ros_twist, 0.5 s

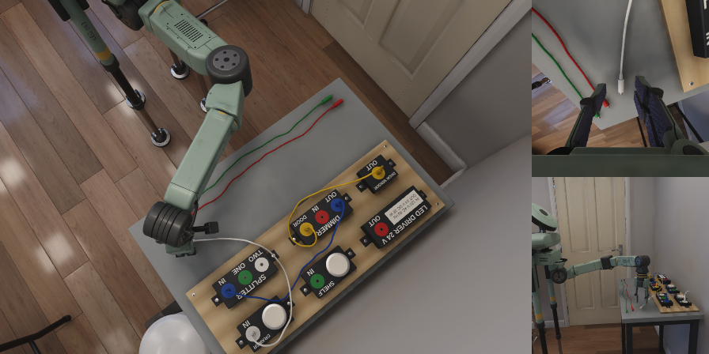R 782 -248 52, -4 -5 -100, 88 -48 -1, 46. Base. Camera 983 -157 1011, -21 16 -96, 60 80 0

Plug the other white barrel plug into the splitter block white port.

twist: {linear: {x: 0.002, y: 0.002, z: -0.037}, angular: {x: 0.00, y: -0.02, z: 0.00}}
gripper: {position: 0.022}
cmd_vel: {linear: {x: 0.000, y: 0.000}, angular: {z: 0.000}}
